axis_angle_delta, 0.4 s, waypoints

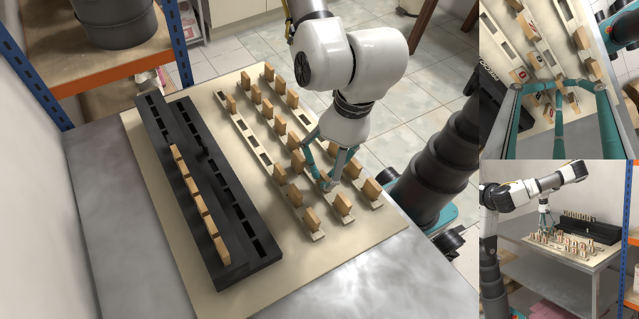R 453 -38 884, 7 0 -100, -49 87 -3, 15, tips 0 -13 199, 15 9 200, -11 6 200. Base. Camera 749 209 1457, -23 -53 -81, -89 46 -5

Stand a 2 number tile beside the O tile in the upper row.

position: 0.1 0.0 0.2; gripper: 0.9; thumb: 0.0 0.0 0.1; index: -0.2 -0.1 0.0; middle: 0.8 -0.4 0.0
base: 0.0 0.0 0.0
